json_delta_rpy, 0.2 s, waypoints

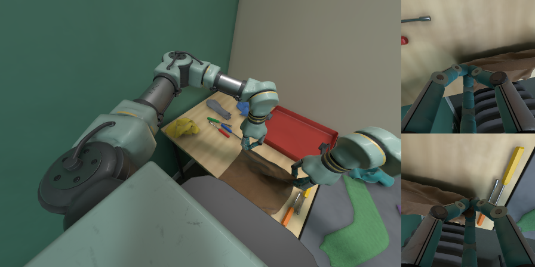R 446 -103 106, 0 11 -99, -40 -91 -10, 1, tips 0 -6 148, 6 7 148, -6 8 146. L 466 100 113, -1 -11 -99, 26 -96 10, 0, tips 0 7 148, 7 -3 148, -9 -4 149. Base. Camera 86 49 592, 49 41 -77, 64 -77 0

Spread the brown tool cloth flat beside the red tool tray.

{"right": {"position": {"x": 21.8, "y": -1.3, "z": -18.2}, "rotation": {"roll": -0.3, "pitch": -0.3, "yaw": 0.4}, "grip": 0.00, "thumb": {"thumb_x": 0.0, "thumb_y": 14.1, "thumb_z": -7.7}, "index": {"index_x": -13.5, "index_y": -12.0, "index_z": -9.5}, "middle": {"middle_x": 11.5, "middle_y": -11.3, "middle_z": -8.3}}, "left": {"position": {"x": 22.5, "y": -2.0, "z": -19.4}, "rotation": {"roll": 0.3, "pitch": -0.3, "yaw": -0.5}, "grip": 0.03, "thumb": {"thumb_x": 0.0, "thumb_y": -12.9, "thumb_z": -7.0}, "index": {"index_x": -16.5, "index_y": 8.5, "index_z": -10.5}, "middle": {"middle_x": 19.9, "middle_y": 10.5, "middle_z": -11.9}}, "base": {"forward": 0.1, "left": 0.1, "turn_left": 0.0}}
